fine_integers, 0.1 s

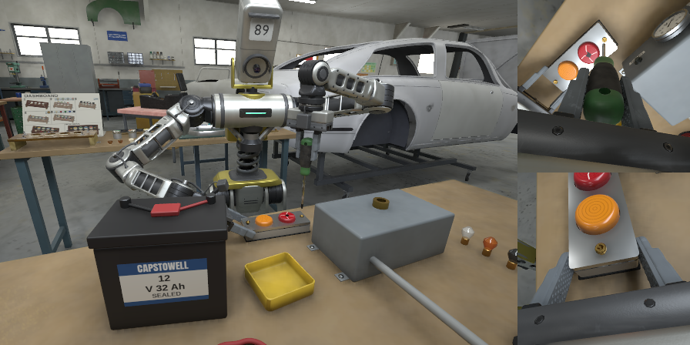R 416 -92 27, -5 84 -54, 100 7 0, 71. L 408 76 227, -1 0 -100, 76 65 -1, 34. Base. Camera 1065 -220 426, -91 23 -34, 23 97 2
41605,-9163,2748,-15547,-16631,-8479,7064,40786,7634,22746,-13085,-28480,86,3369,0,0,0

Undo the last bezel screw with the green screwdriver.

41612,-9176,2755,-15541,-16628,-8478,6004,40724,7609,22793,-13284,-28377,73,127,0,1,-1
